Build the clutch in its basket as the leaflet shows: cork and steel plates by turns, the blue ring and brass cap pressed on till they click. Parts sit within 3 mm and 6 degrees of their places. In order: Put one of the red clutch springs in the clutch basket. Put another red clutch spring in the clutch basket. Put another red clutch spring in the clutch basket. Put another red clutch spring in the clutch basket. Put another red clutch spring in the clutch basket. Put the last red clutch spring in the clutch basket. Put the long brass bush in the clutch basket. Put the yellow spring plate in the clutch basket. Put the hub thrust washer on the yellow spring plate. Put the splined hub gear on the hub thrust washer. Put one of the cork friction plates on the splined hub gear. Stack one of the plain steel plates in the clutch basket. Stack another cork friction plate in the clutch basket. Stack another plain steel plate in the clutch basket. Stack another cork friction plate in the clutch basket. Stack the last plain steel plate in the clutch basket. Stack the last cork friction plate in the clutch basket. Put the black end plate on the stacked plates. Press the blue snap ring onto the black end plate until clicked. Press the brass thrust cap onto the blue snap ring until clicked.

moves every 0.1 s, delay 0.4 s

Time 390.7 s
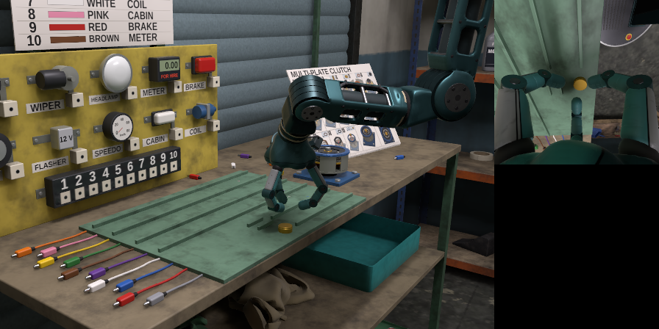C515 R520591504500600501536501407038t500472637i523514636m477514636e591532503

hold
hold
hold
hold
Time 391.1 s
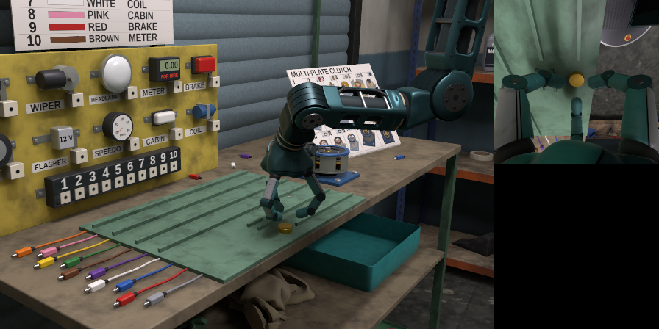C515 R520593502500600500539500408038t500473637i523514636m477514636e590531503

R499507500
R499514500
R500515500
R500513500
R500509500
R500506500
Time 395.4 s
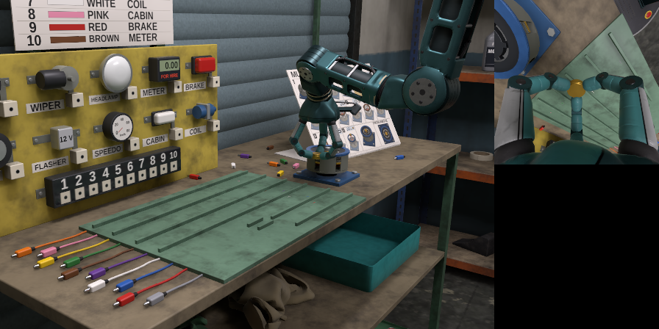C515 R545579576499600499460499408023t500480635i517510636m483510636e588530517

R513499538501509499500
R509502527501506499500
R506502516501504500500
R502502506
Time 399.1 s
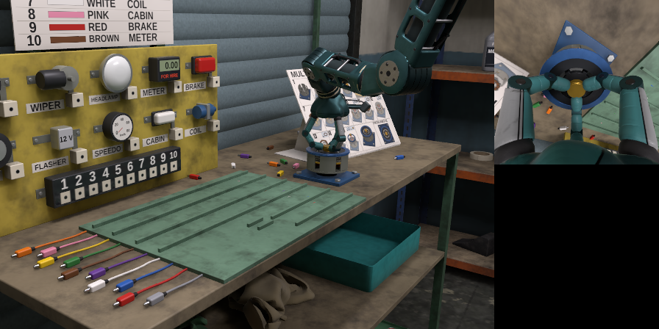C515 R555583603500600500439500421023t500480635i517510635m483510635e581525535

R500506500i483488487m518488484
R500503500i483488487m518488484
R500501500i483488487m518488484
R500498500i483488487m518488484
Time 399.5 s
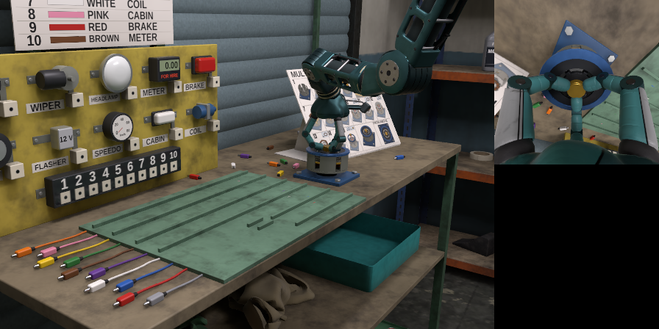C515 R555583603500600500439500421023t500480635i517510635m483510635e581525535

R500498500500500501500i483487487m518488484
R500497500i483487486m518488484
Ri483487486m518488484
R500496500i483487486m518487484
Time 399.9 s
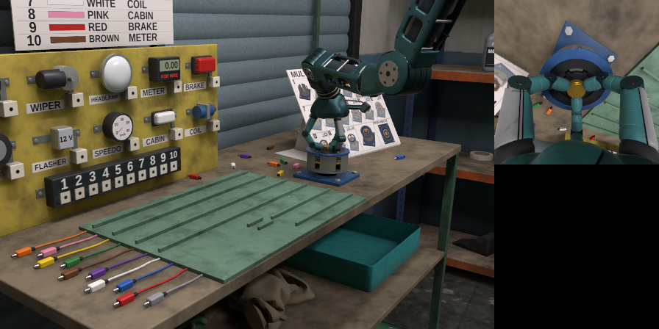C515 R555583603500600500439500421023t500480635i517510635m483510635e581525534

Ri483487485m518487483
Ri483487485m518487483
Ri483487485m518487483
Ri483487485m518487483
Ri483487485m518487483
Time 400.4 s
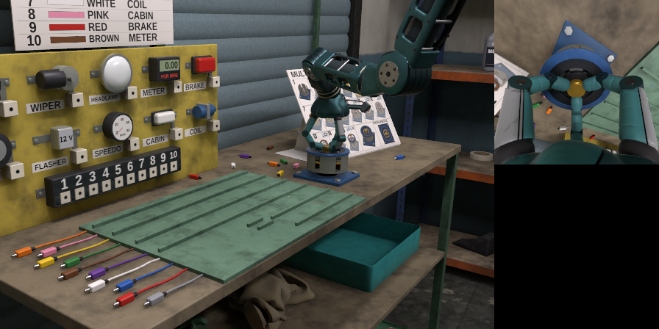C515 R555583603500600499439499421022t500480636i517510636m483510636e581525534

Ri483487485m518487483
Rt500509495i487490490m514490488
R500498500t500503498i495496497m505496496
R500500500t500499500i501500500m499500500
Rt500498500
R500500499t500498500i501501500m498501500
R500495499t500498500i502501500m498501500
R500489499t500495500i505503500m495503500
R500479500t500490501i510506500m491505501
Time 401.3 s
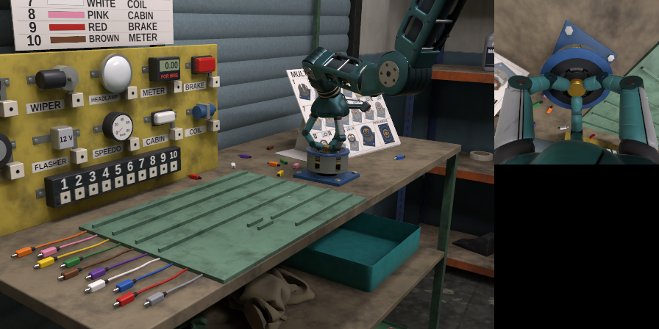C515 R555583603499600500439500421025t500479636i518510637m482510636e581525534

R500470500t500488505i511507505m489506506
R500463500m492505505
R500461499t500496503
R500465500
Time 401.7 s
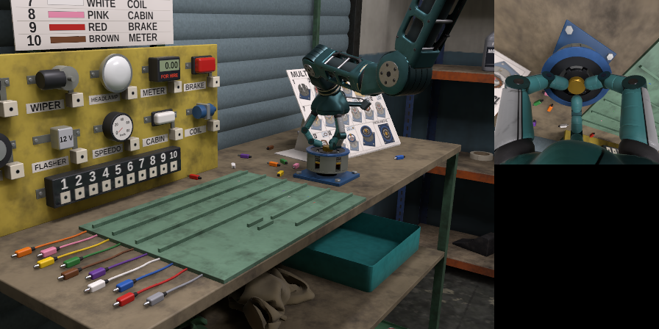C515 R555580603499600500439499421033t500475636i521512637m478512636e581525534

R500472500
R500483500
R500492500
R500497500
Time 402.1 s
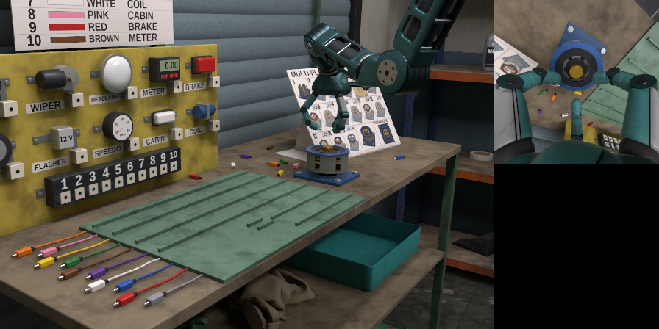C515 R555567603499600500439499421054t500464641i531518641m469518641e580524536

hold
hold
hold
hold
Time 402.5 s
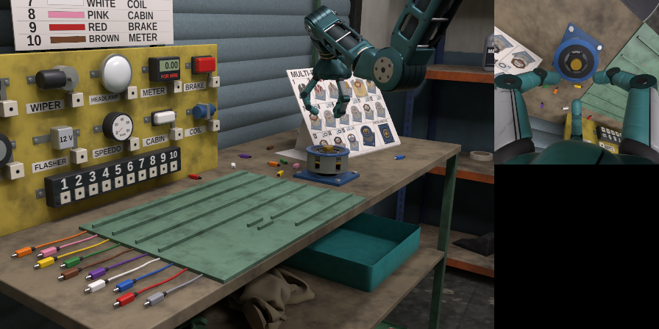C515 R555558603499600500439499421055t500465641i531518642m469518641e579523538

hold
hold
hold
hold
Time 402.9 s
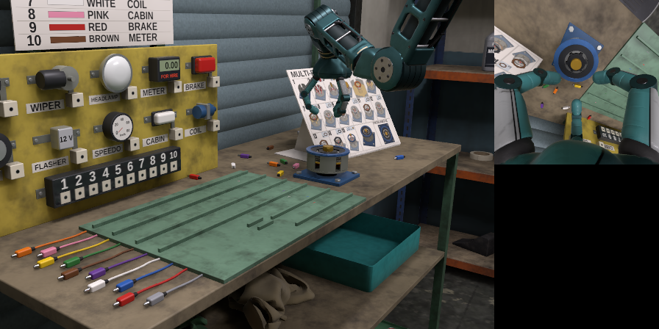C515 R555558603499600500439499421055t500465641i531518642m469518641e579523538

hold
hold
hold
hold
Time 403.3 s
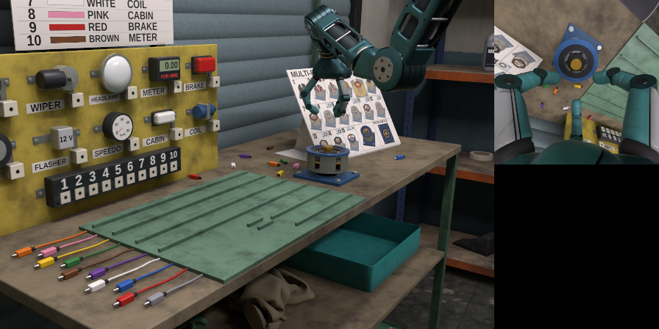C515 R555558603499600500439499421055t500465641i531518642m469518641e579523538

done
